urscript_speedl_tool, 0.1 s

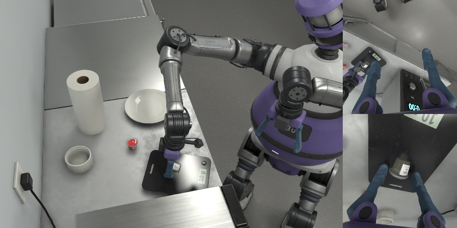R 1 1003 717, -9 100 -1, -14 -2 -99, 58. L 310 792 658, 0 100 0, 85 0 -53, 100. Camera 1050, 0 72 69, 100 0 0

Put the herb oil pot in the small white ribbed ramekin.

speedl(in_tool([-0.002, -0.001, 0.000, -0.02, 0.67, 0.09]), a=5) # right
rq_move(107) # right
speedl(in_tool([0.000, 0.000, 0.000, 0.00, 0.00, 0.00]), a=5) # left
rq_move(0) # left
